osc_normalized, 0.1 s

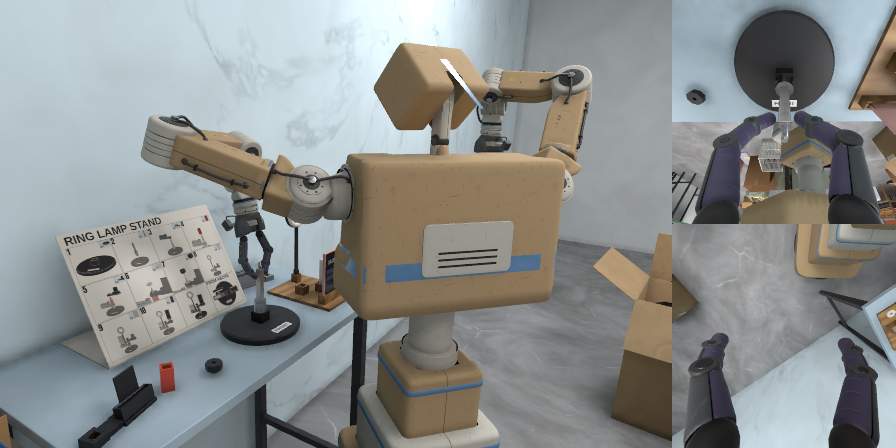R 353 -337 329, 0 0 -100, 0 100 0, 126, tips 0 -74 146, 0 74 147. L 237 353 148, -18 -16 -97, 70 -72 -1, 20, tips 0 20 145, 0 -17 145. Base. Camera -863 482 555, 93 -27 -25, -27 -96 3

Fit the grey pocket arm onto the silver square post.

[0.000, 0.000, 0.000, 0.000, 0.000, 0.000, -1.00, 0.000, 0.000, 0.000, 0.000, 0.000, 0.000, -0.001, 0.000, 0.005, 0.000, 0.000, 0.000, 0.57, 0.000, 0.000, 0.000, 0.000, 0.000, 0.000, 0.000, 0.000, 0.000]
